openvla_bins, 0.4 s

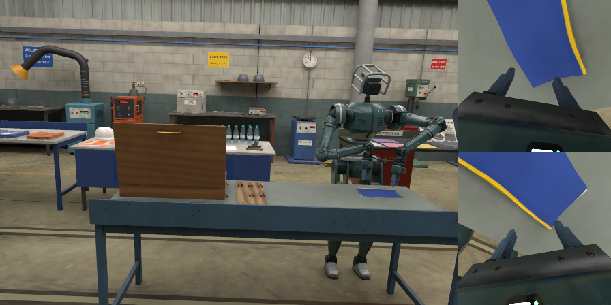R 904 172 2266, -9 100 3, -62 -3 -78, 78. L 1038 199 2150, -19 98 10, 63 4 78, 78. Base. Camera 663, 3 -98 -20

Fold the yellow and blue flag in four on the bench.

144 131 127 131 178 126 180 112 132 114 138 177 131 181 128 128 128
